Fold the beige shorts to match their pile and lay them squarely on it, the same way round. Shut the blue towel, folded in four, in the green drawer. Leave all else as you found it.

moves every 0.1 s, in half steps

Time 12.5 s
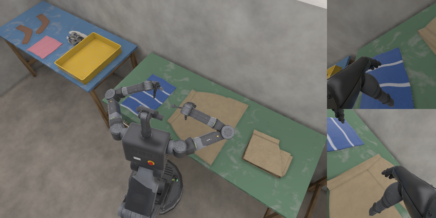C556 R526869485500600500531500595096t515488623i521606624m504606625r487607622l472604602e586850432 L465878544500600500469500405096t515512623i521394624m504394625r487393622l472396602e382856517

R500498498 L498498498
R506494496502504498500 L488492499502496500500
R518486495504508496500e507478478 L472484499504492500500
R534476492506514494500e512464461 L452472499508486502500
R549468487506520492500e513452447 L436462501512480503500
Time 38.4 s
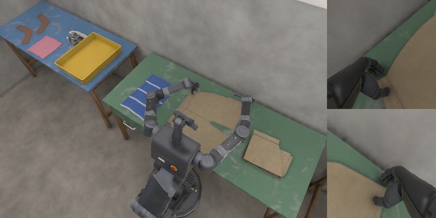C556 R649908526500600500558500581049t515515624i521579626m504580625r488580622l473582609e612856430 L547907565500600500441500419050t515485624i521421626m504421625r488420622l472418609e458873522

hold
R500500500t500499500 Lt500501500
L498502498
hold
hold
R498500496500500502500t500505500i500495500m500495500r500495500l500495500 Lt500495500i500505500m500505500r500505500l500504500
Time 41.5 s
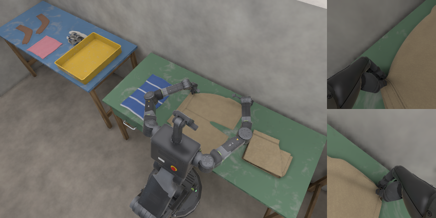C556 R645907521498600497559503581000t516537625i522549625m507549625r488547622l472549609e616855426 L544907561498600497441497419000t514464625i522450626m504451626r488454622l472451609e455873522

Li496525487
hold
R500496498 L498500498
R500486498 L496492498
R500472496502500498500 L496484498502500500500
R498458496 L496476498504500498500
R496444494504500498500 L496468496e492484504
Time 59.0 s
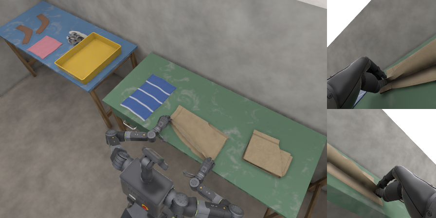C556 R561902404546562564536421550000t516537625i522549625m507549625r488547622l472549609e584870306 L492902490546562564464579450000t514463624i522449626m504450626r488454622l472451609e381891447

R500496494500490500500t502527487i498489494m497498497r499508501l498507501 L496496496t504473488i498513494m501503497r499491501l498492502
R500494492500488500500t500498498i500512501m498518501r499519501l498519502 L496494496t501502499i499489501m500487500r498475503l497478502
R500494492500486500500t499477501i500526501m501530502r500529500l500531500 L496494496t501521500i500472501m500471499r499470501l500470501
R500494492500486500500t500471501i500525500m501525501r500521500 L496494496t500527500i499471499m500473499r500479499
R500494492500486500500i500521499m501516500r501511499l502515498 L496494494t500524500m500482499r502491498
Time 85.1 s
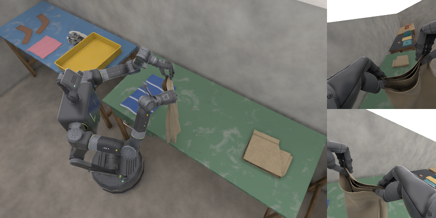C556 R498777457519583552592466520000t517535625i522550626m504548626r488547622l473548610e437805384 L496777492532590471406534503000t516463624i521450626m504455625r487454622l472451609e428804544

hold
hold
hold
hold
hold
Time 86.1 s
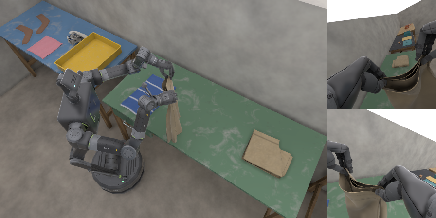C556 R498777457519583552592466520000t517535625i522550626m504548626r488547622l473548610e437805384 L496777492532590471406534503000t516463624i521450626m504455625r487454622l472451609e428804544

hold
hold
hold
hold
hold
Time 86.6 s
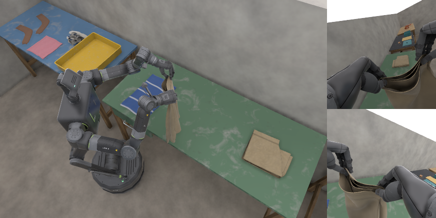C556 R498777457519583552592466520000t517535625i522550626m504548626r488547622l473548610e437805384 L496777492532590471406534503000t516463624i521450626m504455625r487454622l472451609e428804544

hold
hold
hold
hold
hold
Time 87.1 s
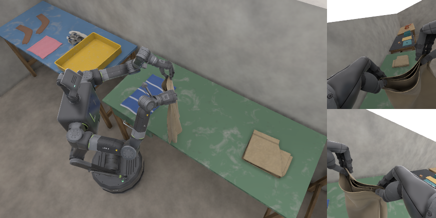C556 R498777457519583552592466520000t517535625i522550626m504548626r488547622l473548610e437805384 L496777492532590471406534503000t516463624i521450626m504455625r487454622l472451609e428804544

hold
hold
hold
hold
hold
hold
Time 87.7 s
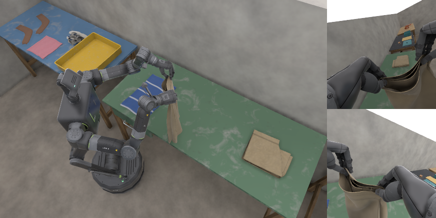C556 R498777457519583552592466520000t517535625i522550626m504548626r488547622l473548610e437805384 L496777492532590471406534503000t516463624i521450626m504455625r487454622l472451609e428804544

hold
hold
hold
hold
hold
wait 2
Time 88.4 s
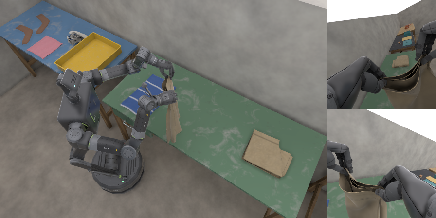C556 R498777457519583552592466520000t517535625i522550626m504548626r488547622l473548610e437805384 L496777492532590471406534503000t516463624i521450626m504455625r487454622l472451609e428804544

B501499501
B502496502
B504492504
L498498496502498500500 B506487507
B508483509
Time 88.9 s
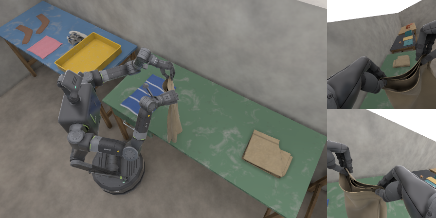C556 R500777456519583552592466521000t517535625i522550626m504548626r488547622l473548610e439805382 L498777491532590472406534501000t516463624i521450626m504455625r487454622l472451609e428804542

B509480511
B511477512
B513473514
B515469517
R500498496 L498498496 B516466519
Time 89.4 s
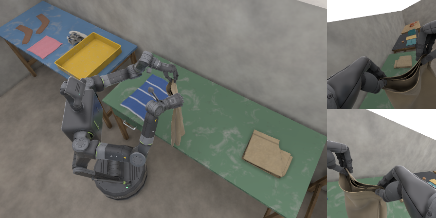C556 R507777450516583553591466526000t517535625i522550626m504548626r488547622l473548610e450805374 L503777484534590474406534496000t516463624i521450626m504455625r487454622l472451609e431804533

B518463520
B520460522
B521458524
B523454525
B524451527
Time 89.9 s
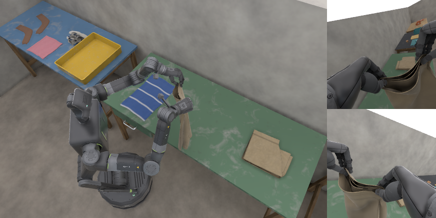C556 R520777441511583554588466534000t517535625i522550626m505548626r488547622l473548610e468805361 L513777476536590477407534488000t516463624i521450626m504455625r487454622l472451609e436804518

B526448528
B527446530
B528443531
B529442532
B530440533
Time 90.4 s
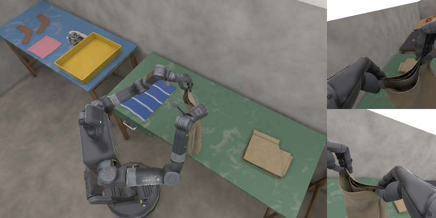C556 R537777431505583555583466543000t517535625i522550626m505548626r488547622l473548610e495805347 L527777465538590482409534478000t516463624i521450626m504455625r487454622l472451609e446804499

B531439534
B532436535
B532435535
B533435535
B534434536
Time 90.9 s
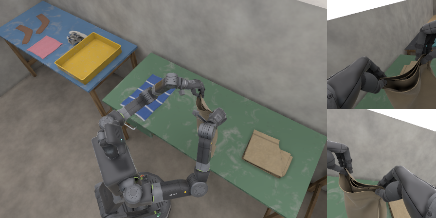C556 R559777423498583555577466554000t517536625i522550626m505548626r488547622l473548610e528805333 L544777454540591487412534466000t516463624i521450626m504455625r487454622l472451609e459804478

B535432538
B534432538
B534432538
B535432537
B535432537
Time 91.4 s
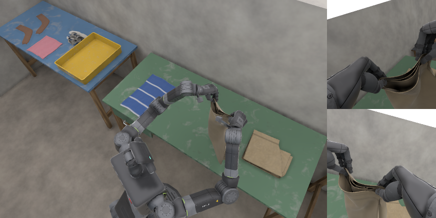C556 R581777418490583555570466563000t517536625i522550626m505548626r488547622l473548610e565805324 L562777447542591492417534455000t516463624i521450626m504454625r487454622l472451609e476804458

B535431538
B534432538
B534433537
B534433537
B533434536
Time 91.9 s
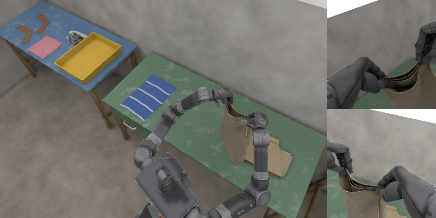C556 R607777415482583553559466573000t517536625i522550626m505548626r488547622l473548610e602805321 L584777441542591499425534443000t515463624i521450626m504454625r487454622l472451609e496804440

B532437535
B532437534
B531439534
B530441533
B528443531
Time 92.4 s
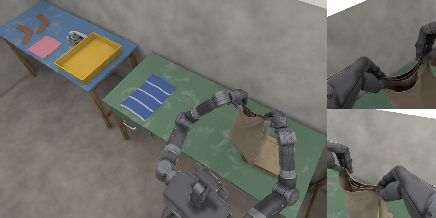C556 R628777416476583550550466580000t517536625i522550626m505547626r488547622l473548610e637805322 L601777439542591503432534435000t515463624i521450626m504454625r487454622l472451609e516804427

B527445529
B526448529
B525451528
B523453526
B522455524
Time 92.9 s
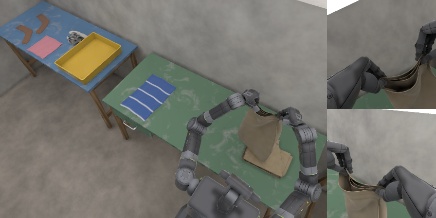C556 R647777419471583547541466585000t517536625i522550626m505547626r488547622l473548610e665805326 L619777439542591508440534427000t515463624i521450626m504454625r487454622l472451609e534804418

B520458523
B519462521
B517465519
B515468517
B514471516
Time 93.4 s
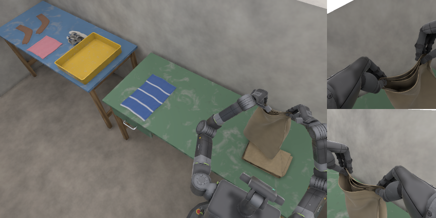C556 R660777422467583545534466588000t517537625i522550626m505547626r488547622l473548610e685805331 L630777440541591511446534423000t515463624i521450626m504454625r487454622l472451609e547804412

B512475514
B510479511
B508483509
B507486507
B505490506
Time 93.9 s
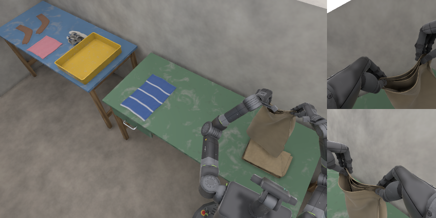C556 R666777424466583544531466589000t517537625i522551626m505547626r488547622l473548610e696805334 L636777441541591513449534421000t515463624i521450626m504454625r487454622l472451609e555804410

B503494504
hold
hold
hold
hold
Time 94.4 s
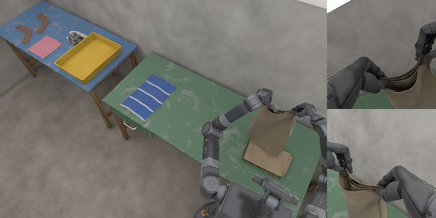C556 R666777424465583543531466589000t517537625i522551626m505547626r488547622l473548610e697805335 L636777441541591513449534421000t515463624i521450626m504454625r487454622l472451609e556804409

hold
hold
hold
hold
hold
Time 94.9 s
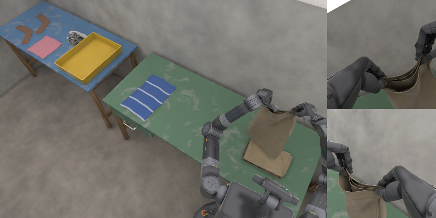C556 R667777424465583543531466589000t517537625i522551626m505547626r488547622l473548610e697805335 L636777441540591513449534421000t515463624i521450626m504454625r487454622l472451609e556804409

hold
hold
hold
hold
hold
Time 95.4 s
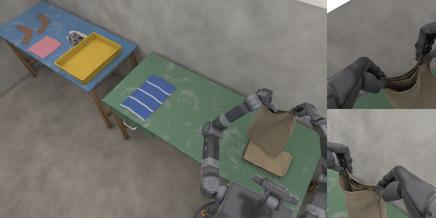C556 R667777424465583543531466589000t517537625i522551626m505547626r488547622l473548610e697805335 L636777441540591513449534421000t515463624i521450626m504454625r487454622l472451609e556804409

hold
hold
hold
hold
hold
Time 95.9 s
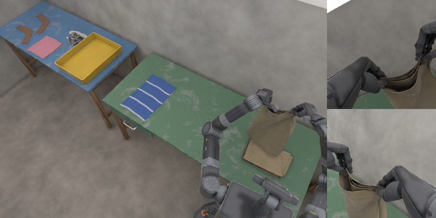C556 R667777424465583543531466589000t517537625i522551626m505547626r488547622l473548610e697805335 L636777441540591513449534421000t515463624i521450626m504454625r487454622l472451609e556804409

hold
hold
hold
hold
hold
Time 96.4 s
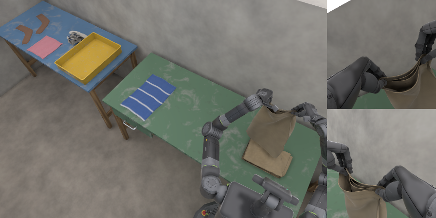C556 R667777424465583543531466589000t517537625i522551626m505547626r488547622l473548610e697805335 L636777441540591513449534421000t515463624i521450626m504454625r487454622l472451609e556804409

hold
hold
hold
hold
hold
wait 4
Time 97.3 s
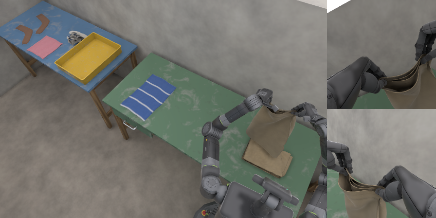C556 R667777424465583543531466589000t517537625i522551626m505547626r488547622l473548610e697805335 L636777441540591513449534421000t515463624i521450626m504454625r487454622l472451609e556804409

hold
hold
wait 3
R506498502 L506498502
R514496507 L514500507
R523496511498500500500 L523500511498500502500
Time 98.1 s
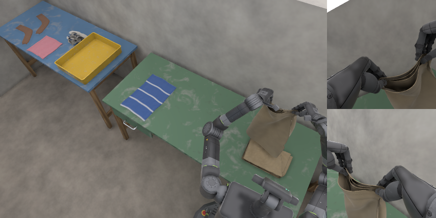C556 R668777425466583543531466589000t517537625i522551626m505547626r488547622l473548610e697805335 L637777442540591513449534421000t515463624i521450626m504454625r487454622l472451609e557804409

R527494513 L527500513
R529494516498502502500 L529498516
R529496516498502502500 L529500518498502500500
R531496518 L531498518498502500500
R533494518498500500500 L533500518498500502500
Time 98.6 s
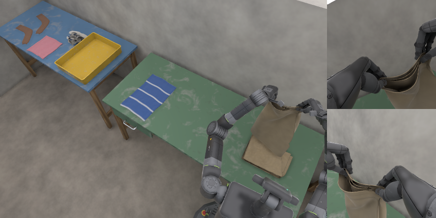C556 R676776430465584542532469590000t517537625i522551626m505547626r488547622l473548610e697802335 L645777447539591510448531421000t515463624i521450626m504454625r487454622l472451609e562800408

R533494518 L533500518498500502500
R533494518498500502500 L533500518
R531496518498502502500 L531500518498500500500
R531494520498502500500 L531500518498500500500
R531496520498502500500 L531500520
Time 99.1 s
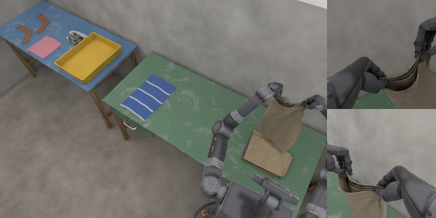C556 R684776436464585540532471590000t517537625i522551626m505547626r488547622l473548610e695797337 L654778452538592508447529420000t515463624i521450626m504454625r487454622l472451609e569796406

R529496520498500500500 L531500520498502502500
R527500521498500500500 L527502521
R525502523498500500500 L525502523
R523504525 L523506525500498500500
R521506527498502502500 L521508527498498500500
